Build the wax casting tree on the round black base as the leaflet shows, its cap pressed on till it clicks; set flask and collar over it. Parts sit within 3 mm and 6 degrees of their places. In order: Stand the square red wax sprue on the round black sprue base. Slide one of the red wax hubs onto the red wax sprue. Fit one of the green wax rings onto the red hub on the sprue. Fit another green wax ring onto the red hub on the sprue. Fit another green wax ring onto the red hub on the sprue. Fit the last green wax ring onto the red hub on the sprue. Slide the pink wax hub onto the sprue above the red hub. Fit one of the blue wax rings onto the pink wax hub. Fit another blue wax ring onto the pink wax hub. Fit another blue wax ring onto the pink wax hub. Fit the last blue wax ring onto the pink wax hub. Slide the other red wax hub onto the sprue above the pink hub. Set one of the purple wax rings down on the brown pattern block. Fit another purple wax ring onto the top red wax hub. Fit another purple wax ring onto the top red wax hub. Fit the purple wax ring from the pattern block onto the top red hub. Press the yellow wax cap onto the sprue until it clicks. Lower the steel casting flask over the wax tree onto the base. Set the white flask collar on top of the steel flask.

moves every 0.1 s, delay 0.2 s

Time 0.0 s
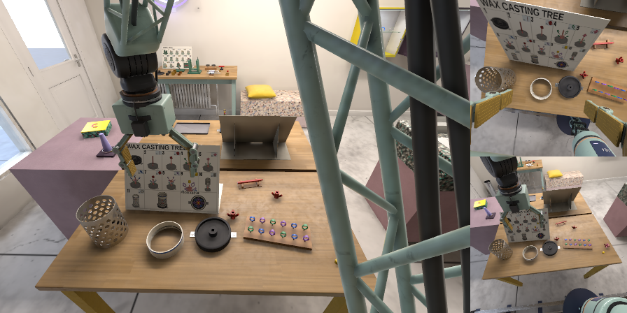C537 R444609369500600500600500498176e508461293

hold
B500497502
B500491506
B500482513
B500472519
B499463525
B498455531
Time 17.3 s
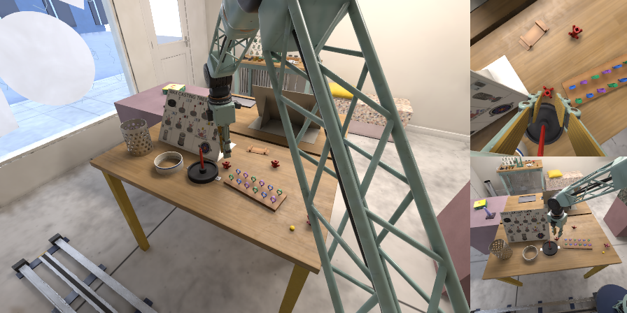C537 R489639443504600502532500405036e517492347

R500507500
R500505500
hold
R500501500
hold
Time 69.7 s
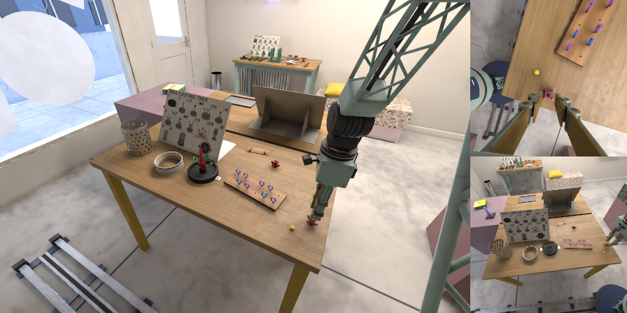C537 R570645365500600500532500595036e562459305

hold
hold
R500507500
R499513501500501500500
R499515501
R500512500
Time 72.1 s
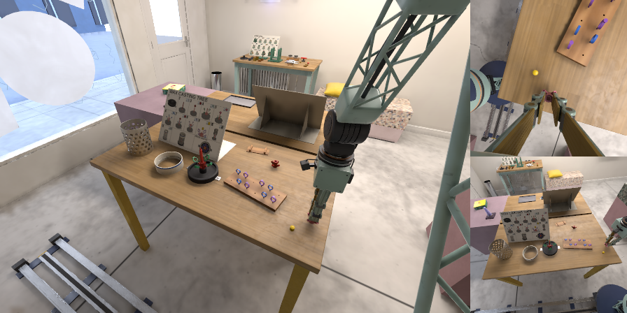C537 R570649365500600500533500594019e562461308

R457479532
R450484538500501501500
R447484539500502502500
R445485539501502502500
R445485539501502503500
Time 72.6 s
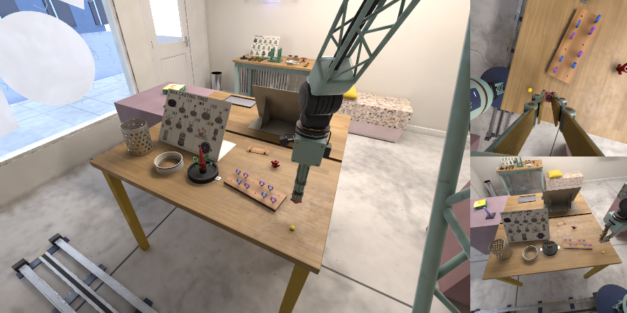C537 R552635378502600499535500594019e552459304

R446485539501502503500
R446485539501502503500
R446486539501502502500
R446485539501502502500
R446485540502502502500
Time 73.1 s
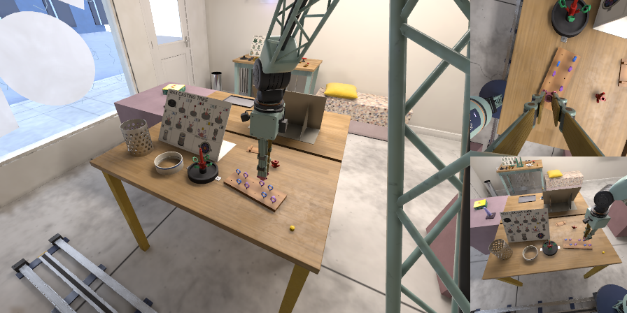C537 R524626398502600499538500592019e539463312

R446485539501502502500
R446485539501502502500
R446486539
R446486539502502502500
R446486539
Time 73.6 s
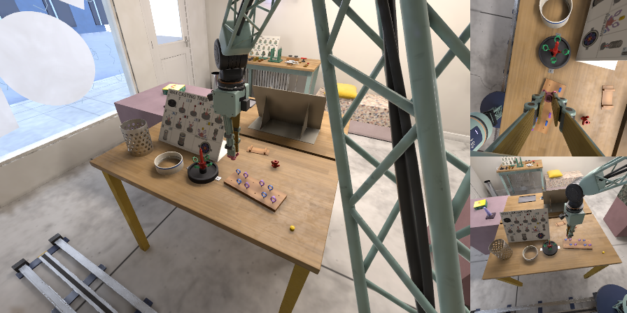C537 R495617419502600498542501591019e525472324

R449487537502501502500
R455490533
R466497524501501502500
R478505516
R489511509
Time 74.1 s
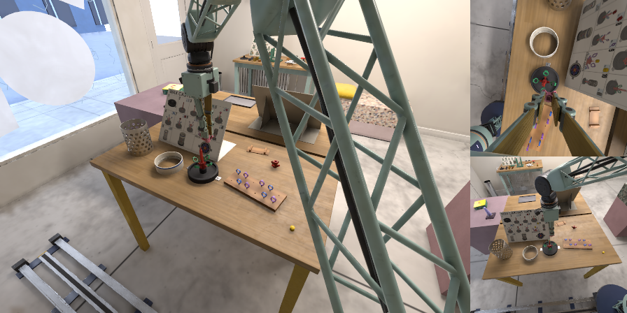C537 R468609438501600499544501590019e511485337

R496512503
R499509500
R500506500501500500500
R500503500
hold
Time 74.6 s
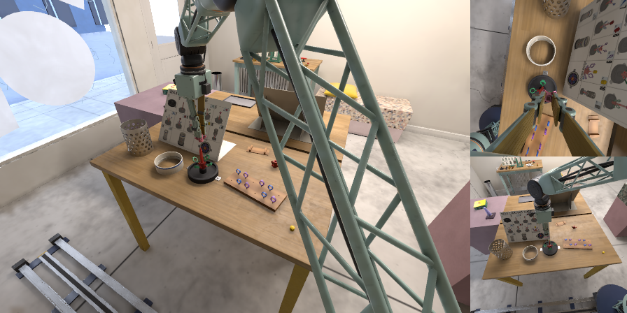C537 R462613443500600499545501589019e507490341

hold
hold
hold
R500501494
R500501487
R500501483
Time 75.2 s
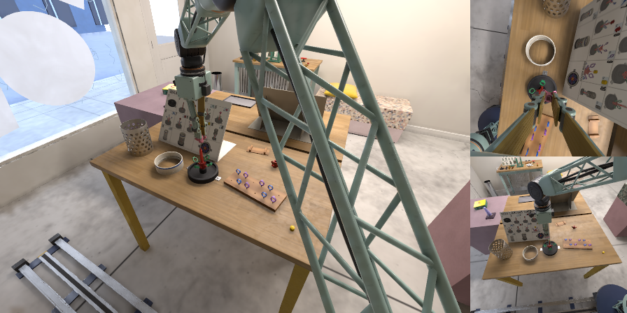C537 R462614443500600500545500589019e507490341

R501502482500501500500
R501505486
R500507492
R500507497
R500507499
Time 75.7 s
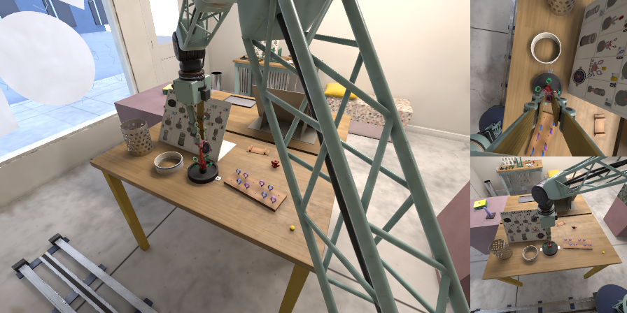C537 R462615435500600501546500589019e508485336

R500505500
R500504500
R501504500
R501504500
R500502500
